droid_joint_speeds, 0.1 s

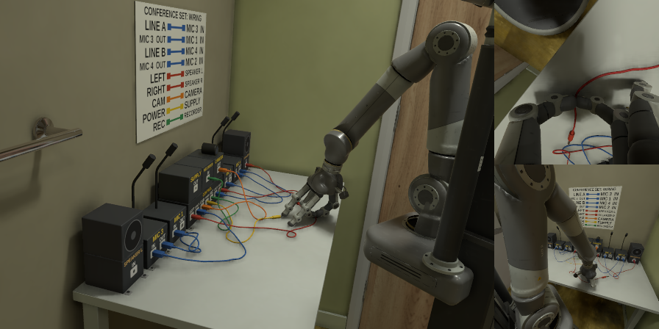R joints 0 1 14 145 -7 26 -68, 405 85 10, 20 5 -98, 23 97 9, 0, tips 0 -12 159, 30 105 172, 0 7 162, -30 96 176. Torso joints 563. Camera -430 1059 574, 74 -60 -30, -61 -79 7

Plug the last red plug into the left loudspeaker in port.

[0.00, 0.00, 0.00, 0.00, 0.00, 0.00, 0.00, 0.97, 0.000, -0.071, 0.020, 0.000, 0.000, 0.000, 0.000, 0.105, 0.035, 0.000, 0.056, -0.039, 0.000]
